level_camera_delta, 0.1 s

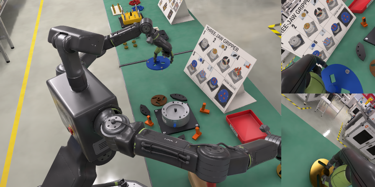R 457 980 659, -1 100 0, 98 1 19, 7, tips 16 31 124, 16 62 125, 6 44 72, -10 40 64, -21 39 58. L 20 851 1311, -17 99 0, -99 -17 2, 48, tips 15 -4 125, 15 -90 126, 6 -45 63, -10 -43 56, -22 -42 51. Base. Camera 1003, -8 63 77, 99 12 0

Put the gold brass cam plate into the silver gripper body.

R498484502500500500493t502522492i504479492m500500497r500500497l501501497 L500499500500500500485t501480499i501521499m500500500r500500500l501501500 B500500500
